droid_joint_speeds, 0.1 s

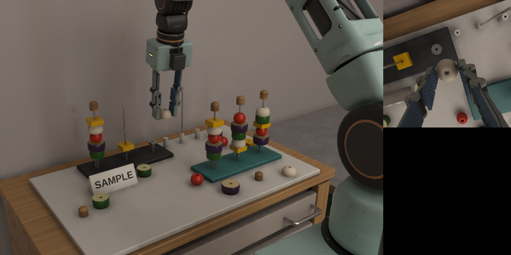R joints 2 39 1 79 0 51 -2, 659 -18 154, 18 0 -98, 0 -100 0, 36. Torso joints 435. Base. Camera -242 476 517, 78 -50 -37, -54 -84 0

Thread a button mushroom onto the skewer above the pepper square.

[-0.04, 0.01, 0.22, -0.45, -0.06, 0.46, -0.50, 0.74, 0.000, 0.000, 0.000, 0.00]
